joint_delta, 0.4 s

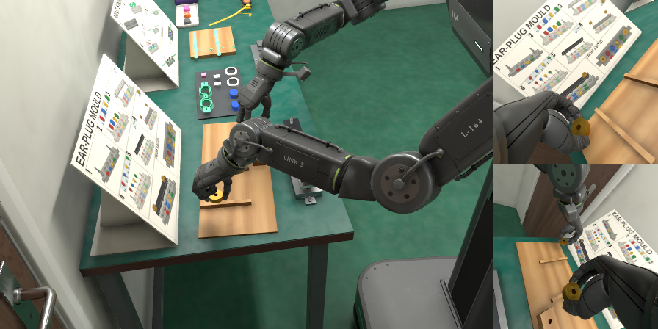R joints 33 38 -50 104 39 -61 16, 516 -108 146, 0 0 -100, 83 56 0, 24, tips 12 20 104, 20 57 105, 5 57 105, -9 36 47, -18 35 43. L joints 39 10 -48 68 14 -59 35, 616 54 84, 0 -1 -100, -99 15 0, 24, tips 13 -19 105, 21 -56 106, 5 -55 105, -8 -35 47, -18 -35 43. Torso joints 852. Base. Camera 508 786 812, 3 -75 -66, -100 2 -7

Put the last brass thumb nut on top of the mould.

R500499500500499499500485t502521493i499489497m500490496r500499500l501499501 L500500500499501501499485t503476493i498514496m500510496r499499499l500500500 B461419529
